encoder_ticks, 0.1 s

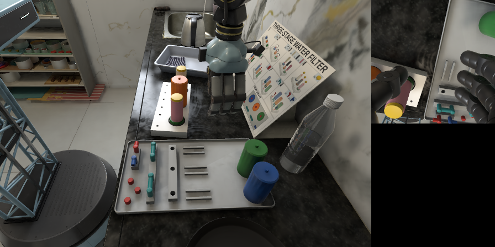R joints -11 51 -35 93 37 48 46, 768 -161 170, 0 -1 -100, 9 -100 1, 71, tips 0 -48 176, 30 46 178, 0 46 178, -30 46 178. Torso joints 625. Base. Camera 618 -618 516, 9 72 -69, 99 -10 3
1926,2630,1653,3104,2464,2589,2568,71,0,-48,176,30,46,178,0,46,178,-30,46,178,625,0,0,2048

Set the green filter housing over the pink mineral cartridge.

2004,2638,1722,3049,2393,2591,2324,70,0,-48,176,30,47,178,0,45,178,-30,46,178,625,0,0,2048
